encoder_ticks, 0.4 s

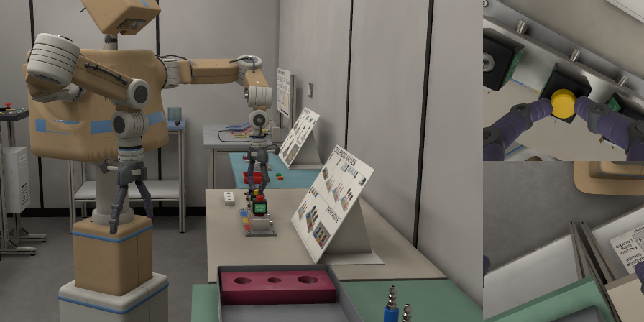R joints 110 47 -123 129 -68 -2 78, 298 -303 1017, 1 0 -100, 0 100 0, 126, tips 0 -74 146, 0 74 147. L joints 96 46 -117 109 -67 -3 -60, 353 321 968, 0 0 -100, 86 -51 0, 17, tips 0 17 145, 0 -17 145. Torso joints 629. Base. Camera 1121 -1435 1426, -42 89 -19, 90 43 1
3299,2582,649,3521,1280,2031,2939,126,0,-74,146,0,74,147,3143,2569,719,3285,1282,2010,1371,17,0,17,145,0,-17,145,629,0,0,2048

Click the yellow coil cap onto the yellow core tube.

3298,2582,648,3519,1280,2031,2938,126,0,-74,146,0,74,147,3173,2581,730,3307,1256,2031,1381,32,0,27,145,0,-27,145,629,0,0,2048
